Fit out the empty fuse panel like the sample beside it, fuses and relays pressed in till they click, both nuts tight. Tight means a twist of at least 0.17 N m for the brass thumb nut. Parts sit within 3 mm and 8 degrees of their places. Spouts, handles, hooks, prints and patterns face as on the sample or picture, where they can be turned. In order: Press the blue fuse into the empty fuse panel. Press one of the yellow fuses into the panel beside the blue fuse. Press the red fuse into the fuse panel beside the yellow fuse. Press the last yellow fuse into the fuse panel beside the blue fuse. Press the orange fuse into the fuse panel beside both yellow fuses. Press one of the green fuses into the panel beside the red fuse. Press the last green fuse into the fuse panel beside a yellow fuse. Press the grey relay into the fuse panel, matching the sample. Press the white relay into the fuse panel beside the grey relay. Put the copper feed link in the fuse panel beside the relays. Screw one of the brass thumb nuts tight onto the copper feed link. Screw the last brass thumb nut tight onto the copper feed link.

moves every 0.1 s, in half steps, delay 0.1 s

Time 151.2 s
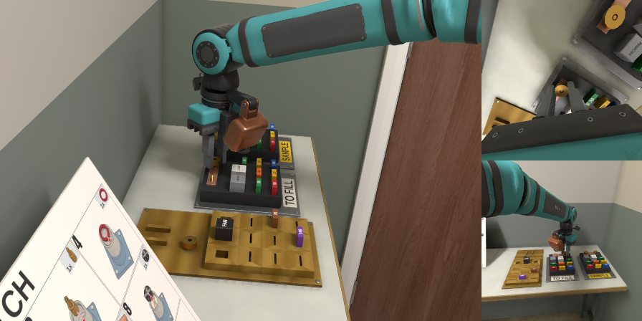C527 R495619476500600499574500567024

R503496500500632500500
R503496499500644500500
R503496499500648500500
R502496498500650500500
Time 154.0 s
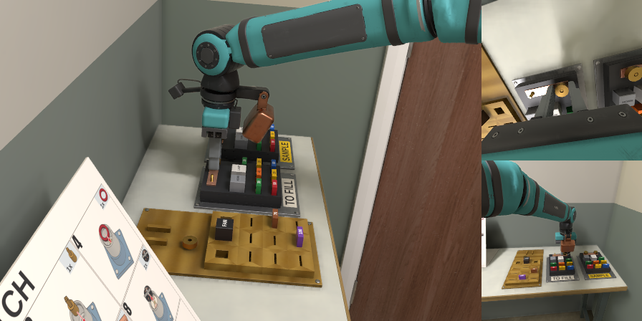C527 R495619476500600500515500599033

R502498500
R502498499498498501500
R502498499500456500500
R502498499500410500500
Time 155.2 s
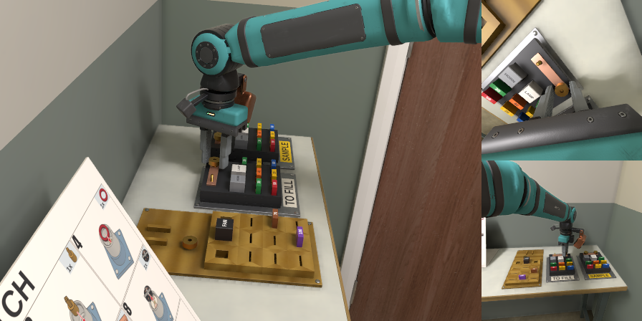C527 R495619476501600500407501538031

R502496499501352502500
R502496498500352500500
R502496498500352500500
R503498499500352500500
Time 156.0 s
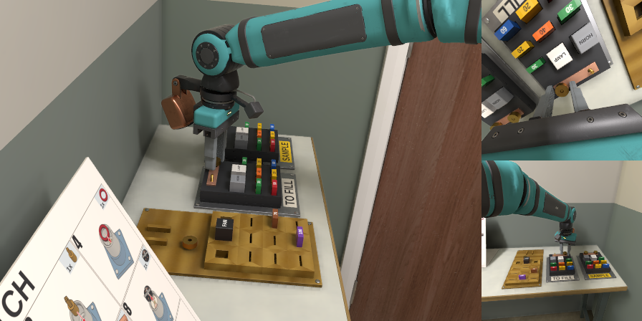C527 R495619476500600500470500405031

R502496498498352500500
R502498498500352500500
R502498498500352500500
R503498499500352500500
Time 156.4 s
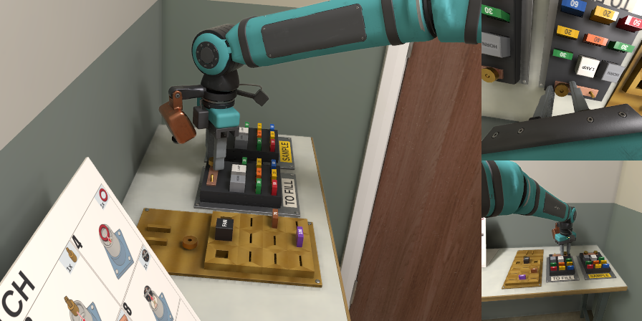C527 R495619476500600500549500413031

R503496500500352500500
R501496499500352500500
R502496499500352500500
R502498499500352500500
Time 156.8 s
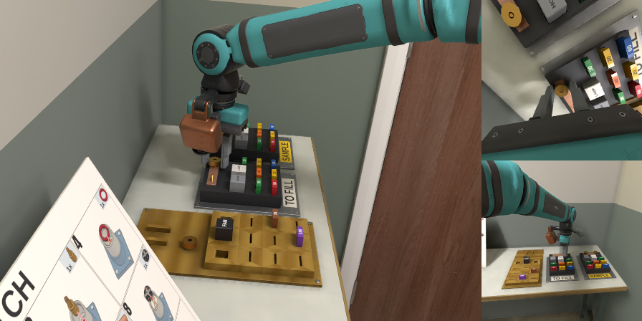C527 R495619476500600500597500477031

R502498500500352500500
R502498498500360500500
R502498499500398500500
R503496499500442500500
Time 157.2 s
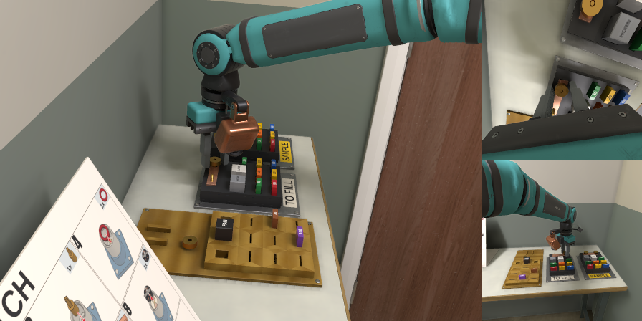C527 R495619476500600500584500554031

hold
R501496498500496500489
hold
hold
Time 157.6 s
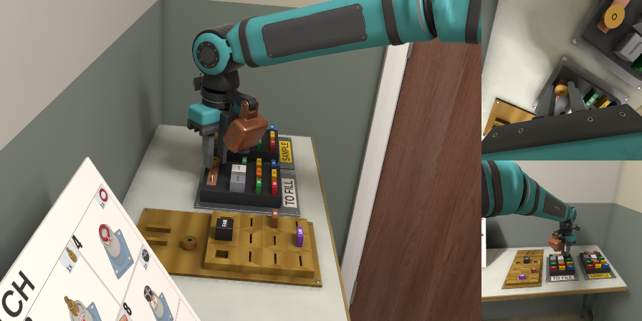C527 R495619476500600500574500567024

R503498500500500500500
R503498500500500500495
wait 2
R503498500500546500500
R503498500500592500500
R503498500500630500500
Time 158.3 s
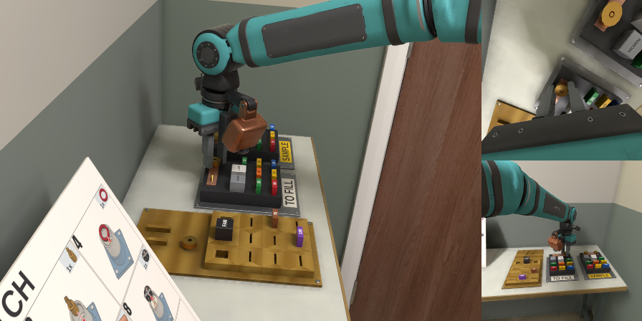C527 R495619476500600500581500559024

R503498499500644500500
R503498499500648500500
R502498498500650500500
R502498500500650500500
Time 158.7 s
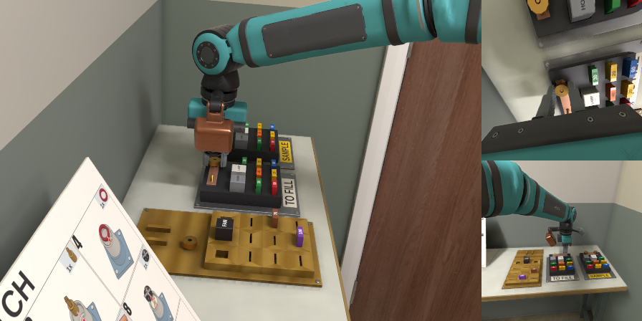C527 R495619476500600500599500485024

R502498500500648500500
R502498499500648500500
R503498500500648500500
R503498500500648500500
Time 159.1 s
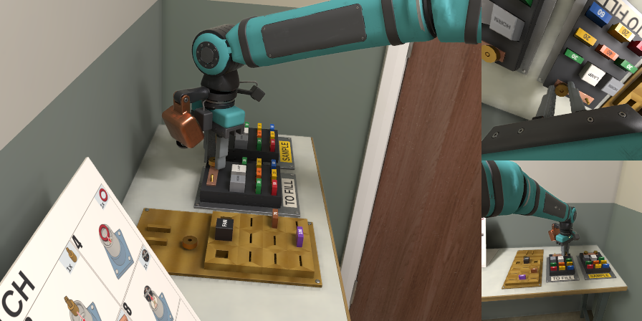C527 R495619476500600500556500417024

R503498499500648500500
R502498499500648500500
R502498498502648500500
R502498500502648500500
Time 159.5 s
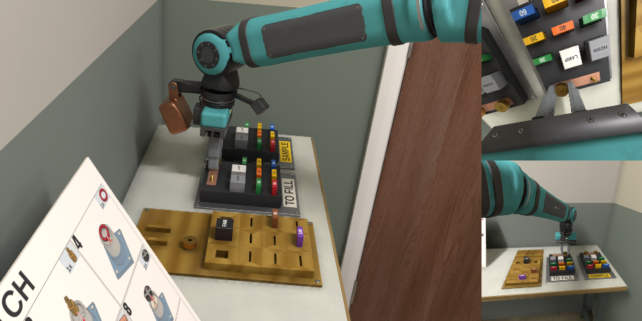C527 R495619476500600500478500403024

R502498499500648500500
R502498499500648500500
R503498500500648500500
R503498500500648500500
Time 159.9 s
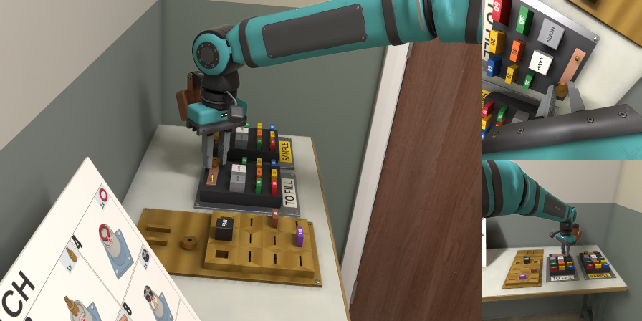C527 R495619476500600500413500450024

R503498499500648500500
R502498498500648500500
R502498498500648500500
R502498500500648498500
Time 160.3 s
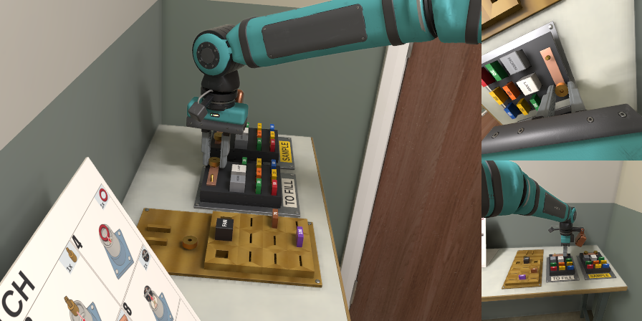C527 R495619476500600500404500530024

R502498499499648498500
R502498499500648500500
R503498500500648500500
R503498499500648500500
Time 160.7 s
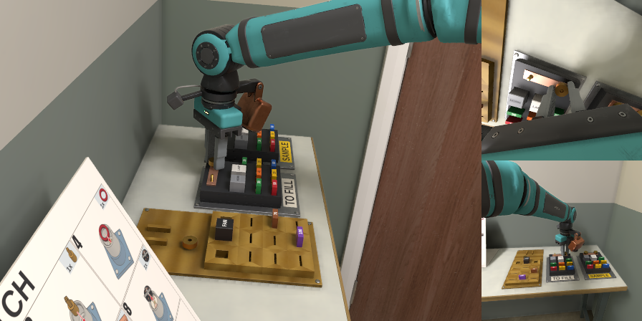C527 R495620476500600500457500590024

R503498499500640500510
R502498498500602500507
hold
hold
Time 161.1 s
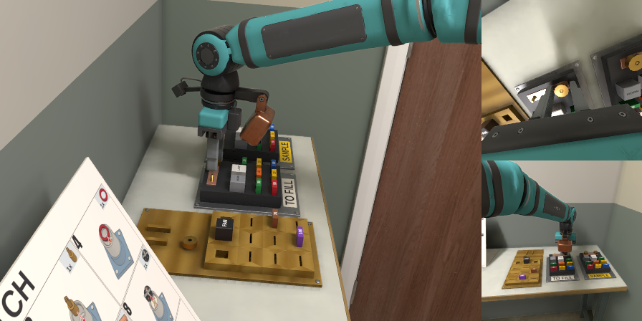C527 R495620476500600500526500597031

R502496499500498500500
R502496499500458500500
R502496499500416500500
R502498499500382500500
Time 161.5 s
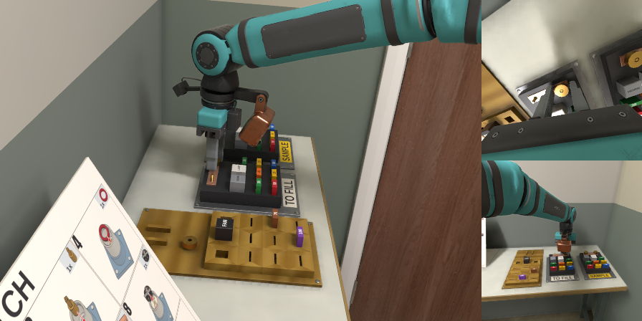C527 R495620476500600500521500598031

R502498500500368500500
R502498498500364500500
R502496498500364500500
R503496499500364500500
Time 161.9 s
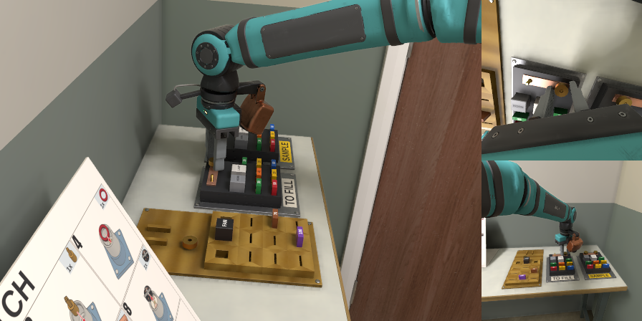C527 R495620476501600500451500587031

R503496499500364500500
R501498499500362500500
R502498499501362502500
R501498497501362502500
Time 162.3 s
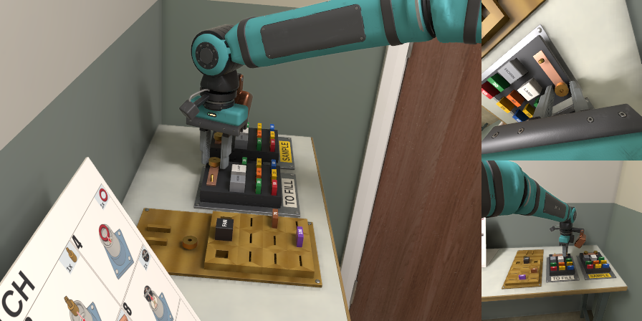C527 R495620476501600500404501530031

R504496499500364502500
R504496498500364500500
R502496498500364500500
R503498499500364500500
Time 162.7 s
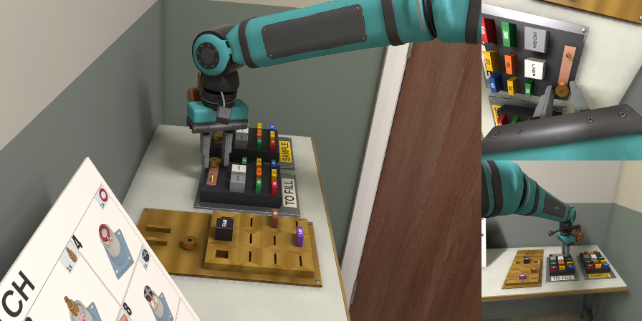C527 R495620476500600500410500456031

R501498498500362500500
R503498500500362500500
R502496499500362500500
R502496499498364501500
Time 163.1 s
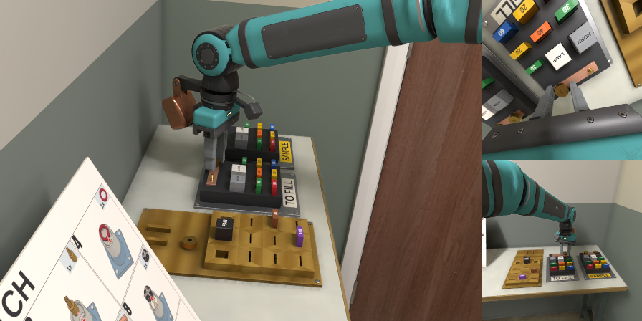C527 R495620476500600500466501406031

R502496500498364500500
R502498500500364500500
R502498498500370500500
R503498499500406500500
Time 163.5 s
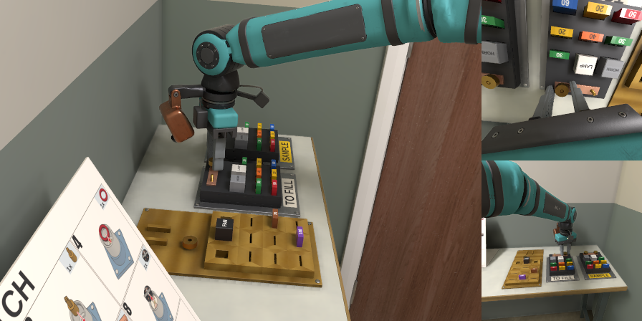C527 R495620476500600500540500408031

R503496499500446500500
hold
R501496498500496500469
hold
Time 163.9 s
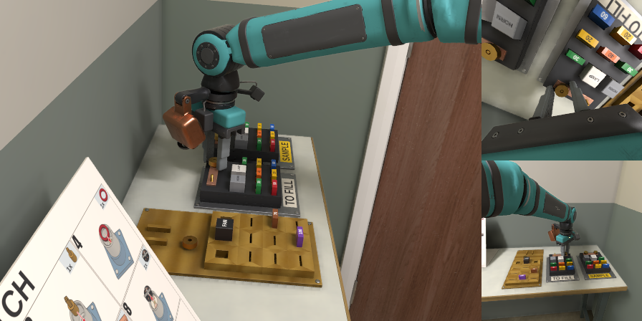C527 R495620476500600500567500426030

hold
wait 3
R501498499500542500500
R501498499500584500500
R501498498500620500500
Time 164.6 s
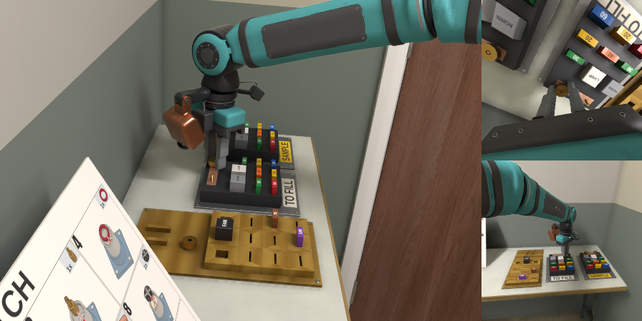C527 R495620476500600500565500424024

R501498498499632502500
R501498498499634502500
R500498498500636502500
R502498498500636500500
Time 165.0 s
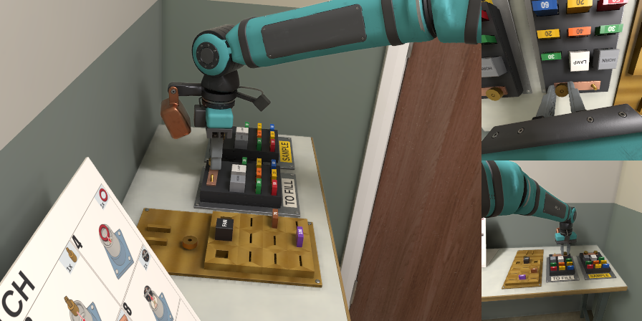C527 R495620476500600500502500400024

R502498500500636500500
R502498499500636500500
R502498499500636500500
R501498499500636500500
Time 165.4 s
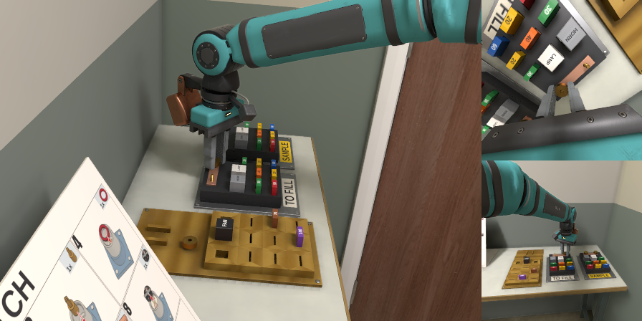C527 R495620476500600500433500426024

R503498500500636500500
R502498501501636498500
R502498501501632498500
R502498500502614498500
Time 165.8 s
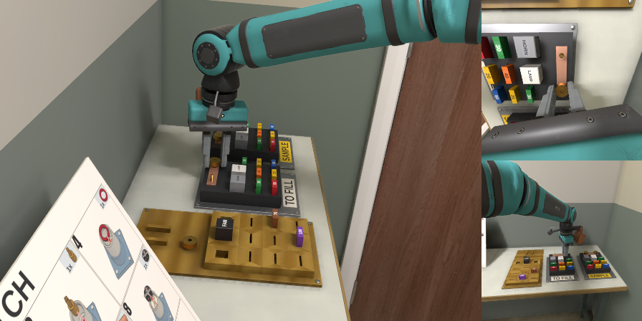C527 R495620476500600500400500492024

R502498500502594500500
R502498499502578499500
R503498501500572500500
R503498501500570500500
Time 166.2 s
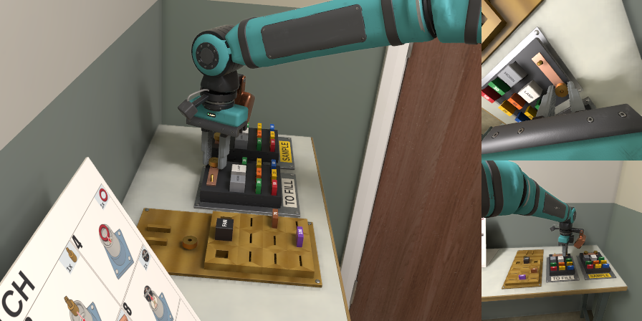C527 R495620476500600500412500548023

R503498501500570500500
R503498500500570500500
R503498500500568500500
R501498498500556500500
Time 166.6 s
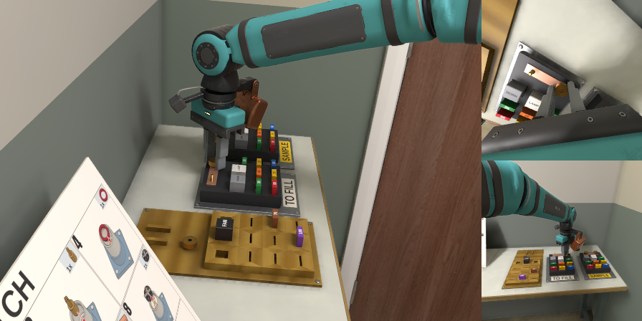C527 R495620476500600500437500578024

R501498498500542500500
R501498498500530500500
R503498499500524500500
R503498499500524500500
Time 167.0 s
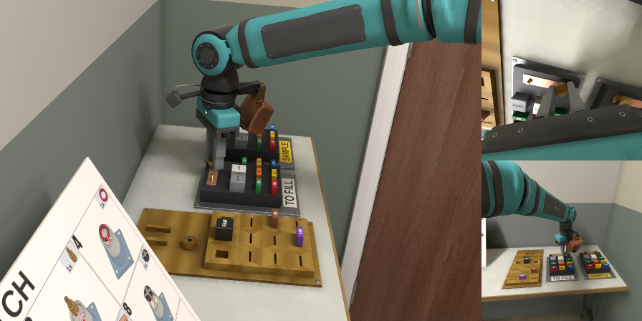C527 R495620476500600500460500592023

R503498499500526500500
R503498499500540500500
R503498499500550500500
R502498499500490500500
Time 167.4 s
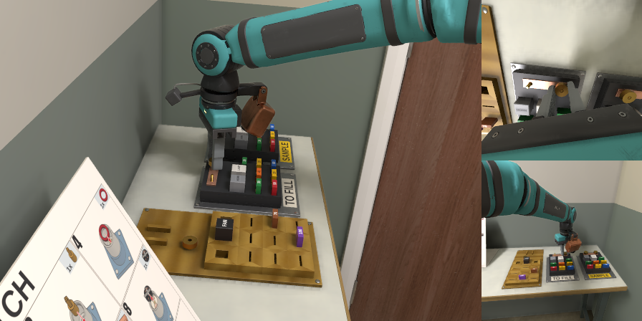C527 R495620476500600500473500596023

hold
hold
hold
hold
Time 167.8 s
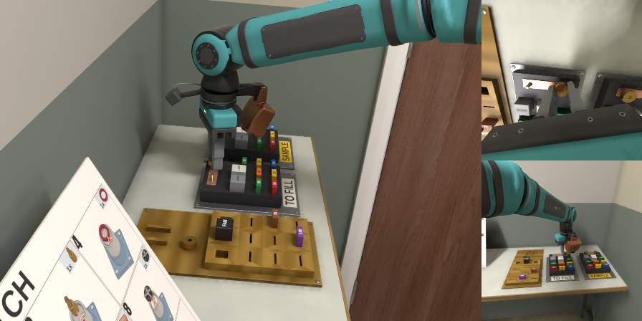C527 R495620476501600500470500595023

R503496499500510500500
R503496499500520500500
R503496499500522500500
hold
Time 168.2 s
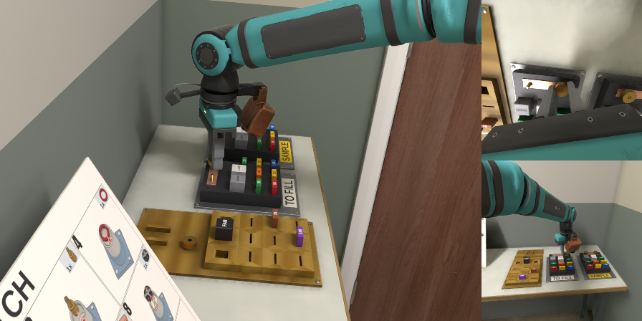C527 R495620476501600500472500596023

hold
hold
hold
R500496498500502502510
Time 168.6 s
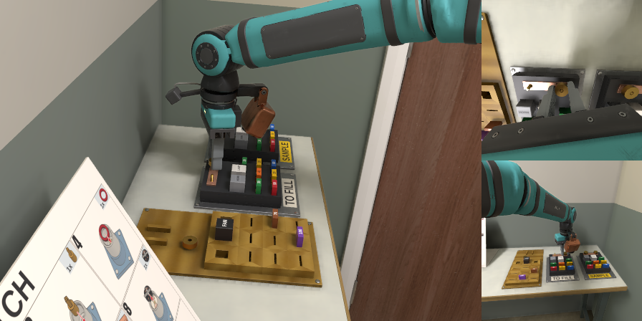C527 R495620476501600500478500598023

hold
hold
hold
hold
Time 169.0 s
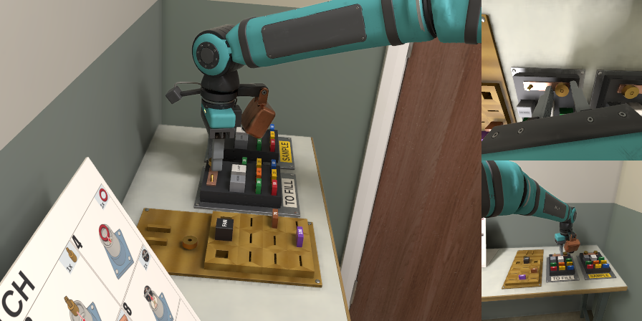C527 R495620476500600500479500598033

R502498500502500500500
hold
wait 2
R503478497
R503462495500498500500
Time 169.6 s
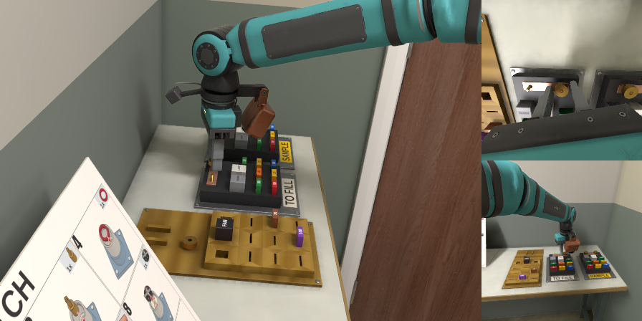C527 R495620476500600500479500598033

R501454486500486500500
R500462471500470500500
R496478448500444500500
R491488427500420500500
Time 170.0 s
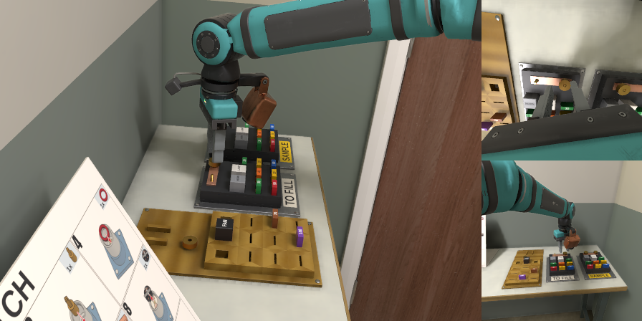C527 R495614474500600500470500595033

R489494407500400500500
R487498395500388500500
R490498388500382500500
R489498387499380501500
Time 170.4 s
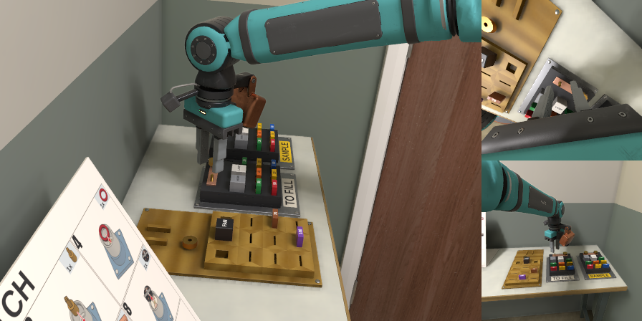C527 R493613459500600501425500566033

R488498387498380501500
R488496387498380501500
R488496387500380500500
R489498388500380500500
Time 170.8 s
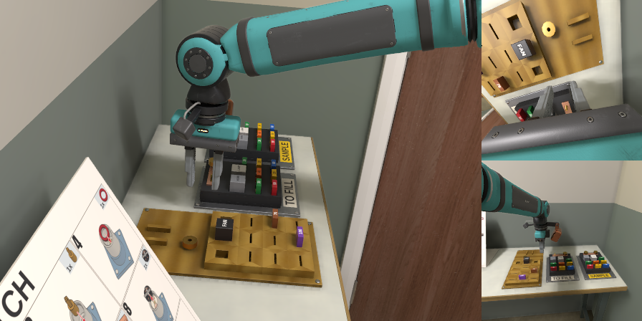C527 R491613441500600500400500505033

R489498392498384500500
R490498400498390500500
R491498417497410501500
R494500437499432502500
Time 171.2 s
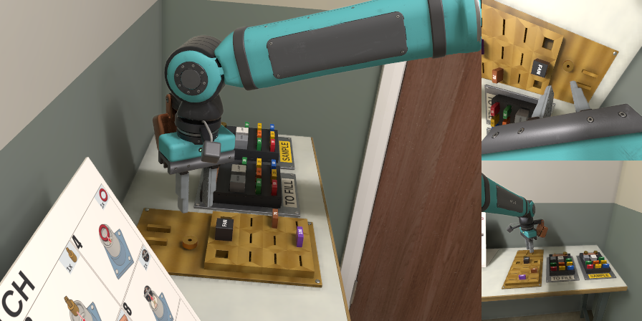C527 R489613424501600500417501444033

R498508460499458502500
R499514480
R500514492
R501508499
